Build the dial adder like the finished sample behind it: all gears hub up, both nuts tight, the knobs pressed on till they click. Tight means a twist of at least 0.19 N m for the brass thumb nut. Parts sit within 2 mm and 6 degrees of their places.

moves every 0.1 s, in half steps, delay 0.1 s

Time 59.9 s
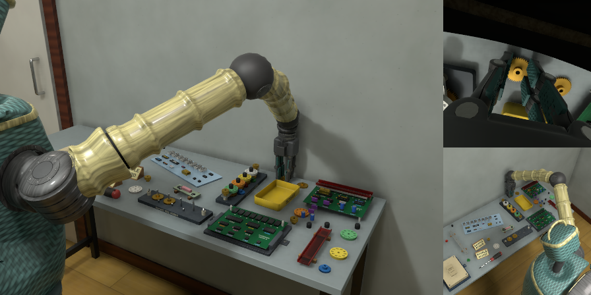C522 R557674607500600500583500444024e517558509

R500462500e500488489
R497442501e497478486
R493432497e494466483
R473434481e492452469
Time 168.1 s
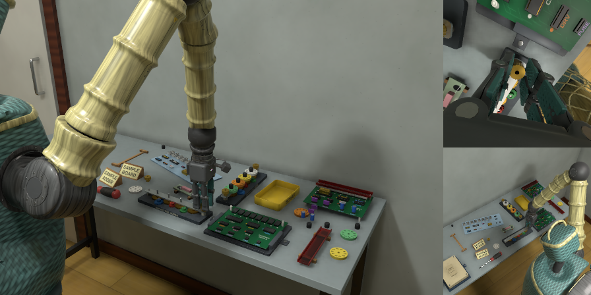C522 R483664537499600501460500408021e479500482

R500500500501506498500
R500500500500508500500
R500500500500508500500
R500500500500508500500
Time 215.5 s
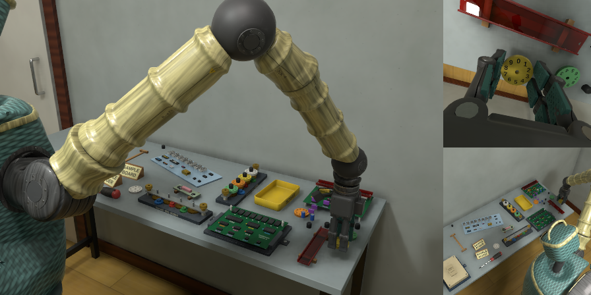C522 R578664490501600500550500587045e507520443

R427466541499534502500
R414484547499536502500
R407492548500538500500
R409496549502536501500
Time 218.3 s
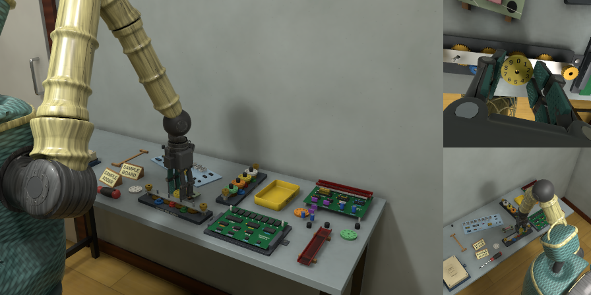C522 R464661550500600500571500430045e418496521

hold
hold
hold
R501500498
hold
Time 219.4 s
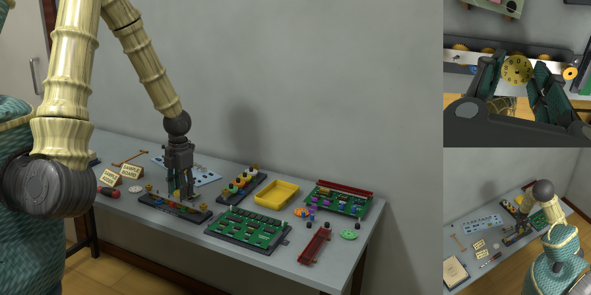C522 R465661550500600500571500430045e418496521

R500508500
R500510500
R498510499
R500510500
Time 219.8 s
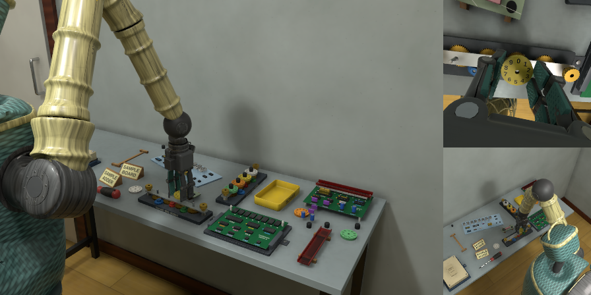C522 R465662550500600500571500430045e420497522

R500508500
R500508500
R500510500
R500510500
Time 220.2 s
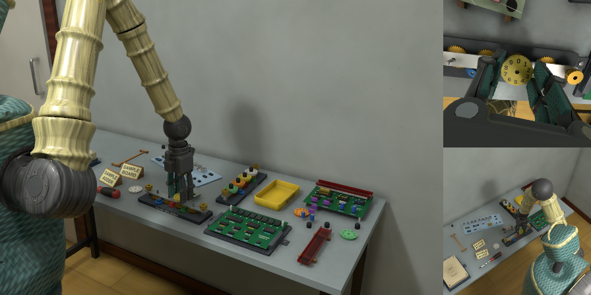C522 R464664550500600500571500430045e422498523

R500510500
R500510500
R500510500
R500506500
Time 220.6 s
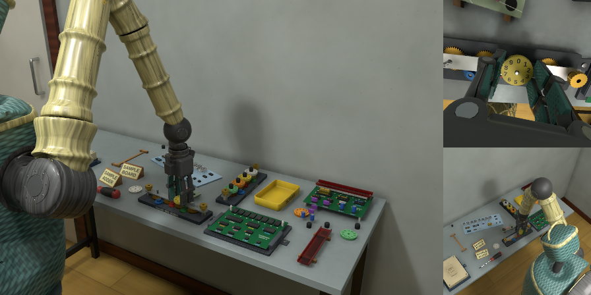C522 R464667550500600500571500430045e424499524

hold
hold
R500502500500500500510
R500502500500500500508
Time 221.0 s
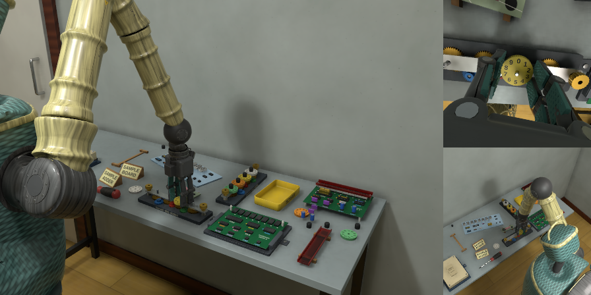C522 R464667550500600500571500430045e425499525

hold
hold
R500494500
R500484500
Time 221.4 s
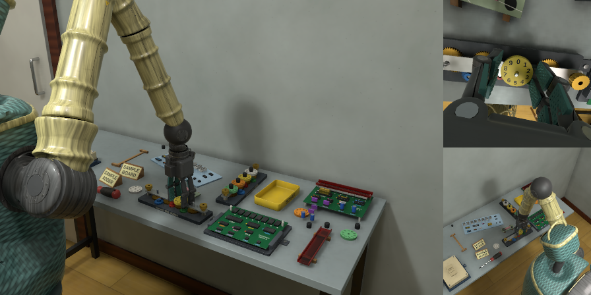C522 R464668550500600500571500430053e425499525

R500476500
R498470499
R511466500500492500513
R537464499500476500500
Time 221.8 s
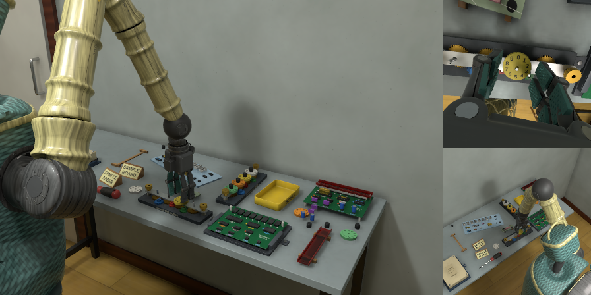C522 R465662550500600500572500430053e421497522

R559472497500466500500
R576484497500462500500
R583492495498462499500
R585496496499464497500
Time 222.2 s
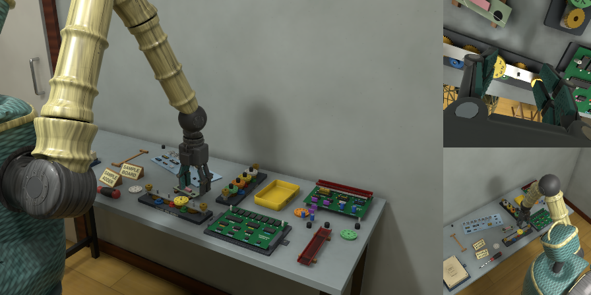C522 R478657550499600500587501451066e429494516

R583500495501464498500
R583500495500462500500
R585500496498462499500e565514486
R582500497499464497500e561514486
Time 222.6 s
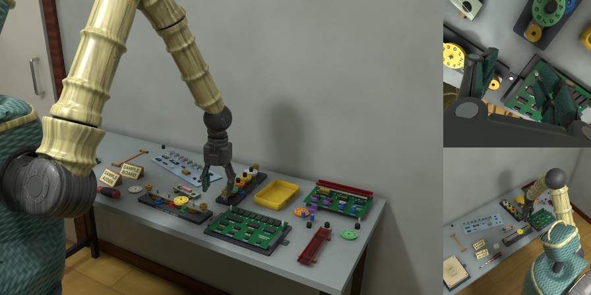C522 R497656549499600500598501478066e446496511

R582500497501464498500e565516480
R583500495501462498500e567516474
R586500494501462498500
R582500497501464498500
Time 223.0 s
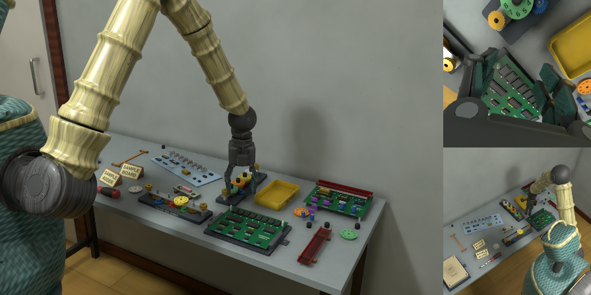C522 R516657548500600500600500507066e461499506

R582500497499464497500
R582500497499462497500
R583500495501462498500
R583500495500464500500
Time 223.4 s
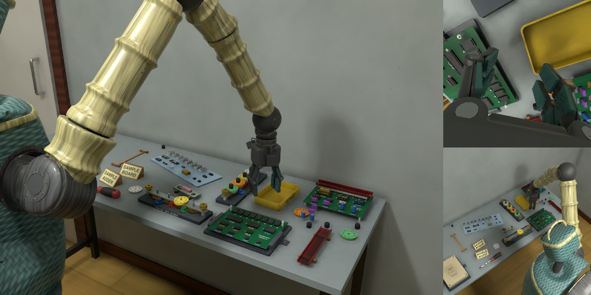C522 R534657547500600500594500535066e476504499

R582500497500464500500
R578504497501462498500
R568508496501462498500e548532475
R555510495501464498500e541530481
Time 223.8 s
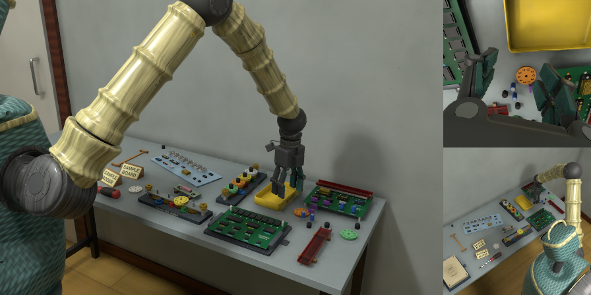C522 R552657546499600500580500560066e490511491

R539512500499464497500e537526480
R521514501499464497500e531522480
R507512498500472500500e518514485
R501504498500486500500e507504492
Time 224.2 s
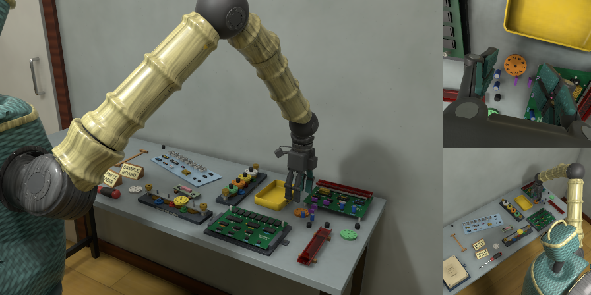C522 R560661546500600500561500579066e499518486

hold
hold
R499498502
R499502502500500500490
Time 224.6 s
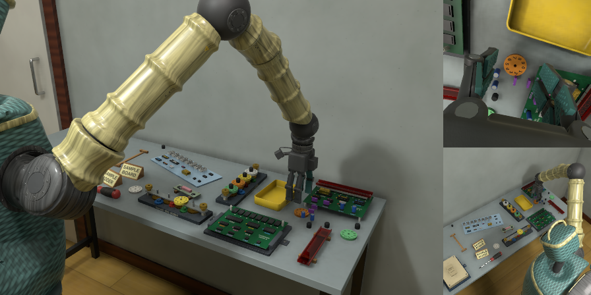C522 R560661546500600500558500581066e500518485

R497510501
R495520502
R495526502
R496530500
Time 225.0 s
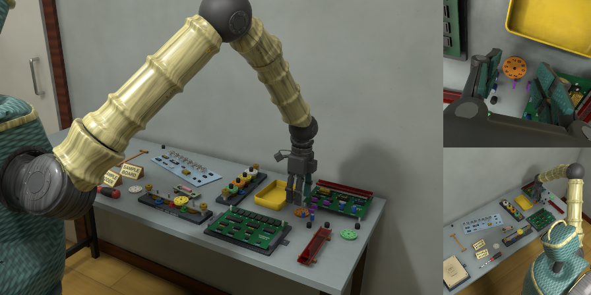C522 R559664546500600499558501582056e501520486

R497530501
R497530501
R500532500
R500528500
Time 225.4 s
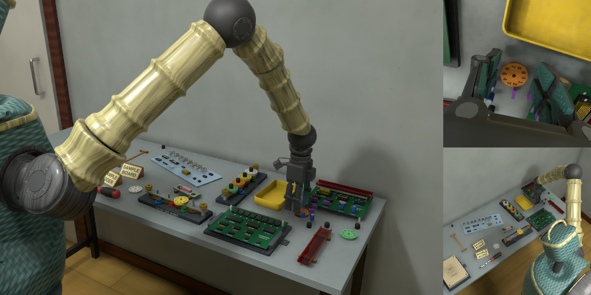C522 R559671546500600499558501582056e503523489

R500518500
R498508499
hold
R498500499
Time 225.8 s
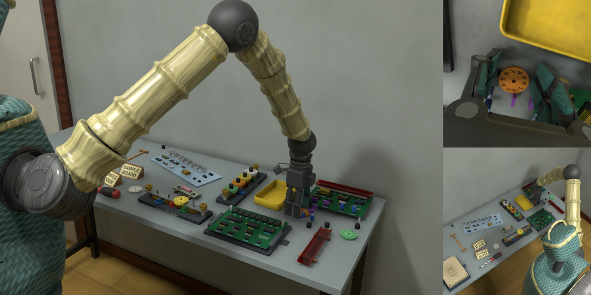C522 R559675546500600500558501582056e505526490

hold
hold
R500500500501500498483
hold
R495498502
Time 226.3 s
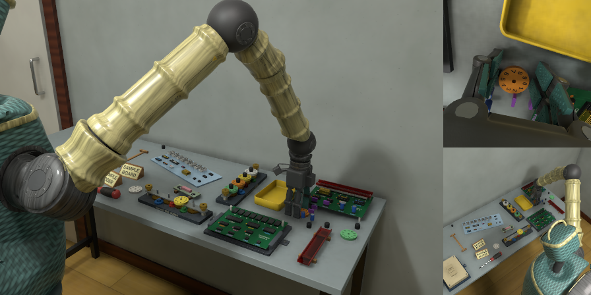C522 R559675546500600500558500582047e505526490

R492498504
R490496505
R490496505500500500492
R492494505
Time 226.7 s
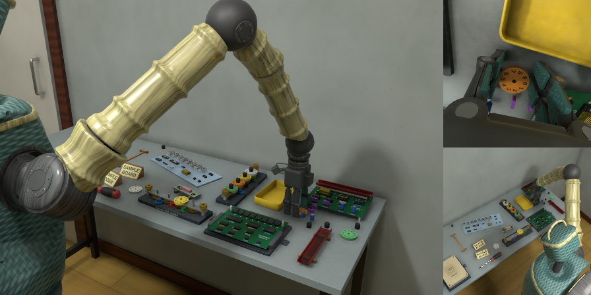C522 R558675547501600500558500582047e504525491

R492490504
R496478500
R498464499
R500448500
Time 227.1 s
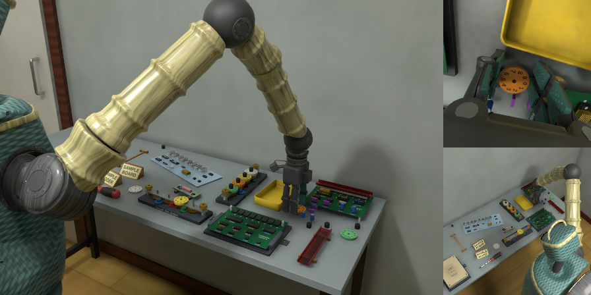C522 R557671547500600500558500581047e502523490

R493440502
R470440506500502500500
R443448509
R417464511e446454507
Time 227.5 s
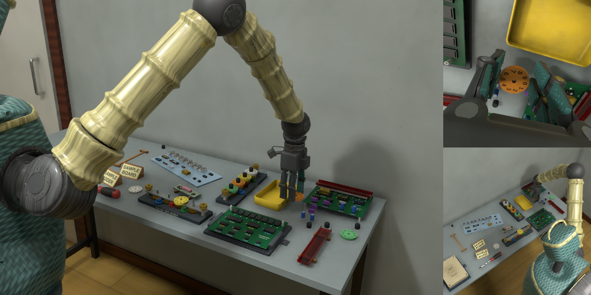C522 R553659548501600500559499581047e497516486

R401482512499500502500e445460516
R397494513e445466520
R399500513499502502500
R398500515
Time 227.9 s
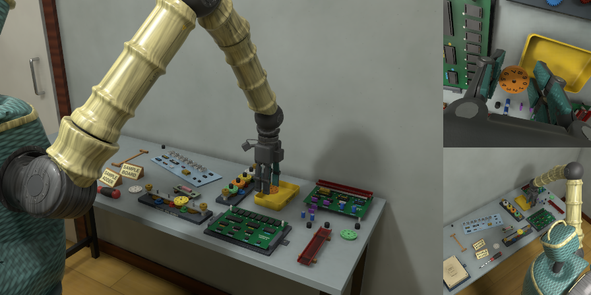C522 R531656551501600500559500581047e485507489

R396498514
R394498514
R395500512501502503500
R396500514
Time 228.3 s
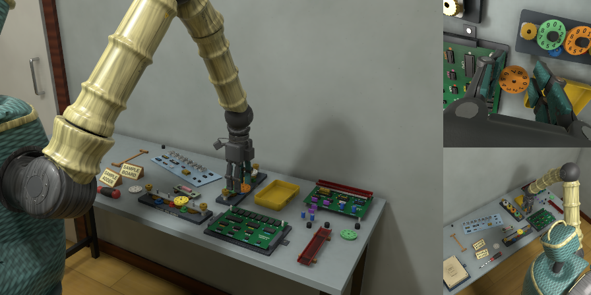C522 R509656553501600500560500580047e472500495

R396500514
R397498513
R397498513e434482527
R396500514500502500500e433484526
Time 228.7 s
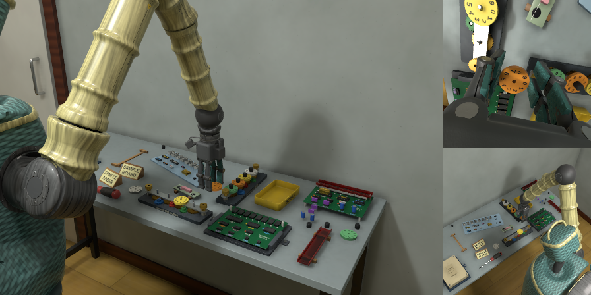C522 R486656556500600500560500580047e459496500

R396500514e438486522
R396500514e439488520
R401502514501500503500e444492519
R412510512501502503500e453498523
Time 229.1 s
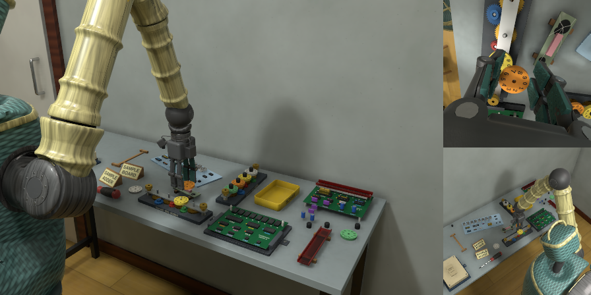C522 R464656559501600500561500579047e444492506

R428516509e466504523
R455520507e483508523
R479520505
R493512502
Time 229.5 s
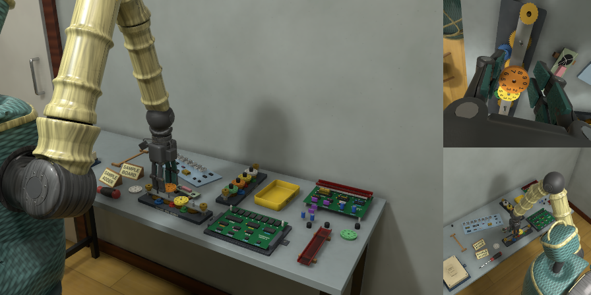C522 R450660560501600500562500579047e434493511

hold
hold
R500500500
hold
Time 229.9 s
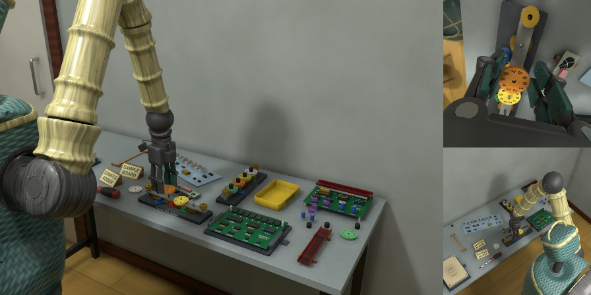C522 R450661560500600500562500579047e435494512

hold
R500500500
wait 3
R500502500
R501504498
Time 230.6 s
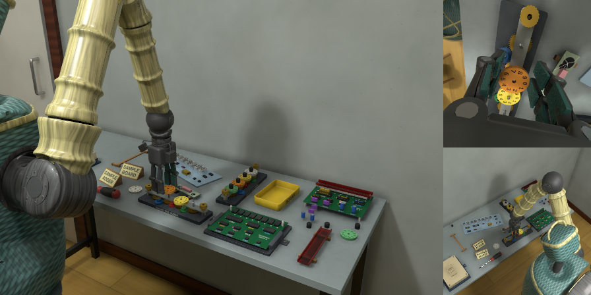C522 R450661561500600500562500579047e435494513

R501508498
R500510500
R500510500
R500510500
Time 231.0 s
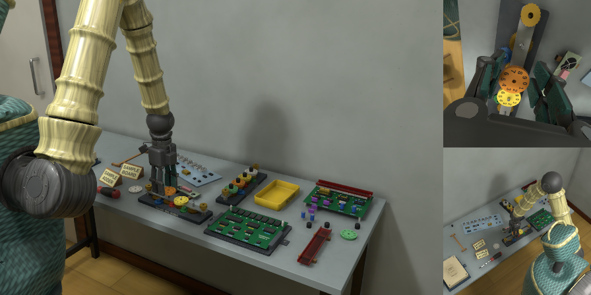C522 R450663560500600500562500579047e436495514

R500510500
R498510499
R500510500
R499510502
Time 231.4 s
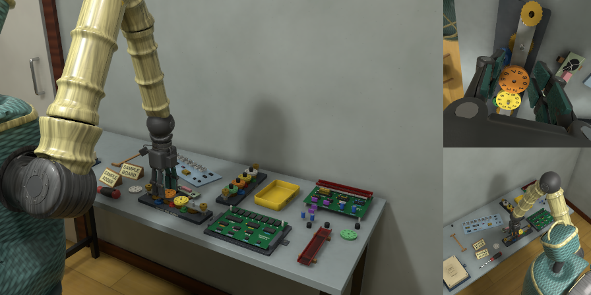C522 R450665560500600500562500579047e436496516

R497510501
R498510499
R500510500
R500508500
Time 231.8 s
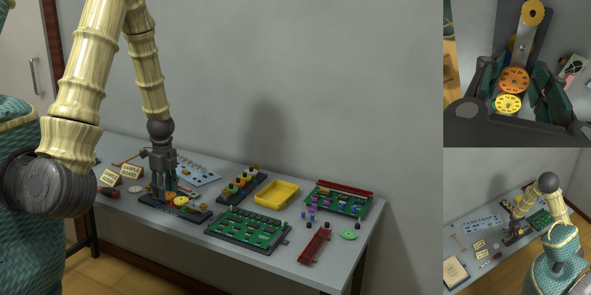C522 R450667560500600500562500579047e437497518

R500500500
hold
hold
hold
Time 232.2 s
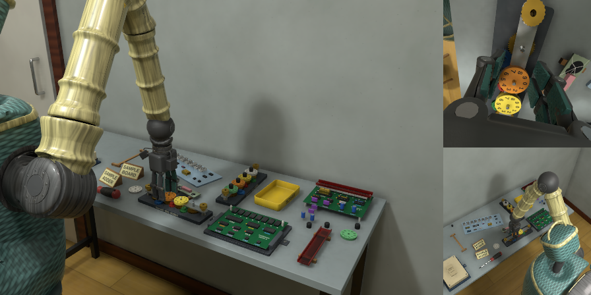C522 R451667560500600500562500579047e437498519

hold
hold
R499500502500500500510
R497500501500500500505
hold
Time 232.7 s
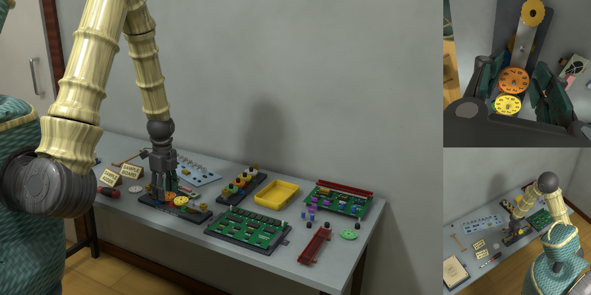C522 R450667560500600500562500579056e437498519

hold
R500498500
R500490500
R500482500
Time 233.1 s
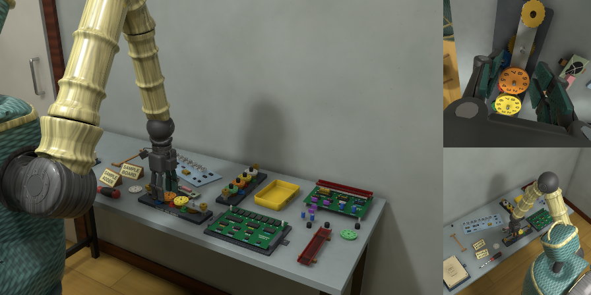C522 R450667560500600500562500579052e437498519

R500476500
R495470502500502500514
R473464520500516500500
R447462540500530500500
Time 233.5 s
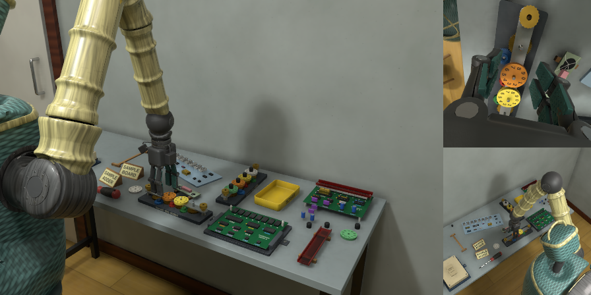C522 R449661561500600500563500577063e435495514

R425472557500536500500
R414488564499538502500
R413500566501538503500
R418508565502534501500
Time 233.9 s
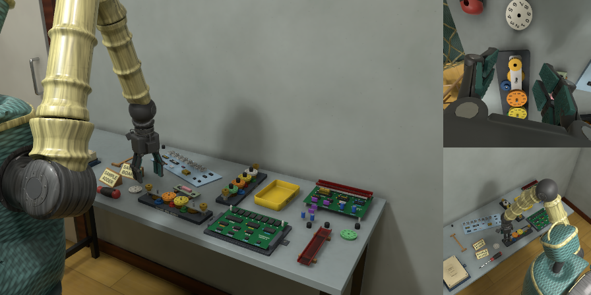C522 R433657573501600500582500557066e418493517

R432530551502520501500e470528546
R452550536e517534551
R478552519501502503500e537530544
R493538508e536522530
